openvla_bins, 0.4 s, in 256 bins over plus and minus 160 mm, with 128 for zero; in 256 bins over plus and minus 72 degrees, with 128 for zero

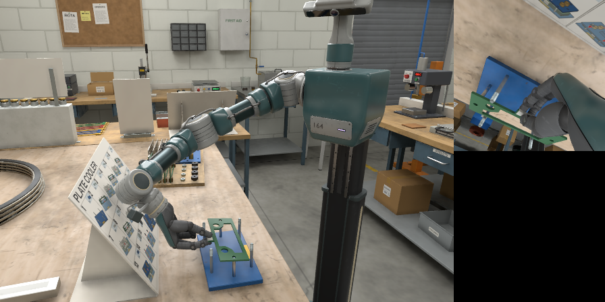R -51 219 820, 98 15 9, -17 94 30, 0, tips 15 41 124, 23 54 126, 6 55 125, -10 42 56, -22 42 51. Base. Camera 545, 0 -95 -32

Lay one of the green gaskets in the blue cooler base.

128 135 131 128 127 130 0 128 128 128 128 128 128 128 128 128 128 128 128 128 128 128 128 128 128
